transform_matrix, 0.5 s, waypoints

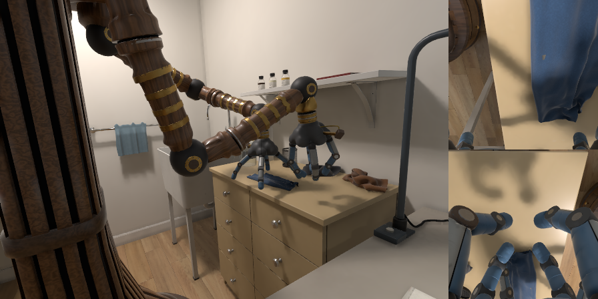R 636 -272 255, 17 0 -99, -69 71 -12, 48, tips 0 -34 178, 34 0 179, 0 34 178, -34 0 179. L 601 -50 179, 0 -5 -100, 72 70 -4, 195, tips 0 137 159, 138 0 162, 0 -138 162, -139 0 162. Base. Camera 0 -781 494, 48 86 -18, 86 -50 -7
right matrix: -0.700 -0.694 0.171 0.636 -0.704 0.710 0.000 -0.272 -0.121 -0.121 -0.985 0.255; gripper: 0.048; thumb: 0.000 -0.034 0.178; index: 0.034 0.000 0.179; middle: 0.000 0.034 0.178; ring: -0.034 0.000 0.179
left matrix: -0.697 0.717 -0.005 0.601 0.716 0.696 -0.049 -0.050 -0.032 -0.038 -0.999 0.179; gripper: 0.195; thumb: 0.000 0.137 0.159; index: 0.138 0.000 0.162; middle: 0.000 -0.138 0.162; ring: -0.139 0.000 0.162
base: 0.000 0.000 0.000

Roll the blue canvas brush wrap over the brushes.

right matrix: -0.701 -0.692 0.172 0.636 -0.703 0.712 0.000 -0.272 -0.123 -0.121 -0.985 0.255; gripper: 0.049; middle: 0.000 0.035 0.179; ring: -0.034 0.001 0.179
left matrix: -0.705 0.707 -0.054 0.614 0.708 0.696 -0.122 -0.059 -0.048 -0.124 -0.991 0.161; index: 0.138 0.000 0.161; middle: 0.000 -0.138 0.161
